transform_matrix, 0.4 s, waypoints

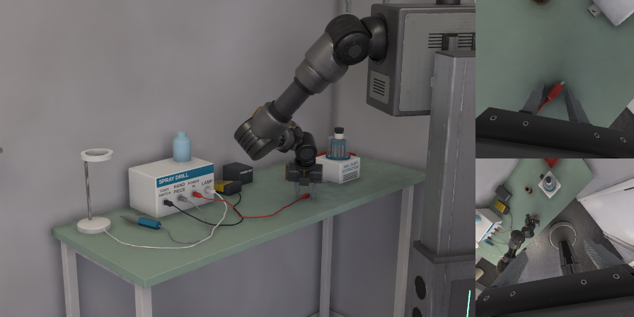R 455 49 630, 0 0 -100, 0 -100 0, 110. L 495 218 16, 39 -17 -91, -40 -91 0, 43. Camera -1563 910 758, 94 -21 -27, -22 -98 0
right matrix: 1.000 0.000 -0.001 0.455 0.000 -1.000 0.000 0.049 -0.001 0.000 -1.000 0.630; gripper: 0.110
left matrix: 0.828 -0.405 0.388 0.495 -0.367 -0.914 -0.171 0.218 0.424 -0.001 -0.906 0.016; gripper: 0.043

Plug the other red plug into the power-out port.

right matrix: 1.000 -0.001 0.000 0.455 -0.001 -1.000 0.000 0.050 0.000 0.000 -1.000 0.630
left matrix: 0.827 -0.405 0.390 0.495 -0.368 -0.914 -0.171 0.218 0.426 -0.002 -0.905 0.016; gripper: 0.003
